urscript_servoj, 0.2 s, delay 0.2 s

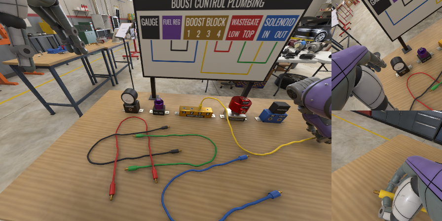R joints 125 44 -117 40 -103 103 -16, 528 -571 867, 12 -39 -91, -96 -30 0, 2, tips 18 34 106, 19 57 108, 6 45 62, -10 43 55. L joints 160 64 -73 119 99 -105 56, 405 233 1180, 0 0 -100, -100 0 0, 96, tips 15 12 123, 21 -106 124, 4 -106 125, -13 -107 122. Torso joints 338. Base. Camera 196 9 1229, 77 8 -63, 10 -100 0
servoj([2.1865, 0.7668, -2.0422, 0.7010, -1.7962, 1.7978, -0.2718]) # right
rq_move(250) # right
set_thumb([0.018, 0.034, 0.106]) # right
set_index([0.019, 0.057, 0.108]) # right
set_middle([0.006, 0.045, 0.062]) # right
set_ring([-0.010, 0.043, 0.055]) # right
servoj([2.7906, 1.1237, -1.2808, 2.0827, 1.7208, -1.8258, 0.9787]) # left
rq_move(0) # left
set_thumb([0.015, 0.012, 0.123]) # left
set_index([0.021, -0.106, 0.124]) # left
set_middle([0.004, -0.106, 0.125]) # left
set_ring([-0.013, -0.107, 0.122]) # left
set_torso([0.338])
set_base([0.000, 0.000, 0.0000])

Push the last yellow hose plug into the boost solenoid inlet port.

servoj([2.3430, 0.9432, -2.0751, 1.2457, -1.9398, 1.7543, -0.3096]) # right
rq_move(255) # right
set_thumb([0.020, 0.051, 0.096]) # right
set_index([0.022, 0.041, 0.097]) # right
set_ring([-0.010, 0.043, 0.056]) # right
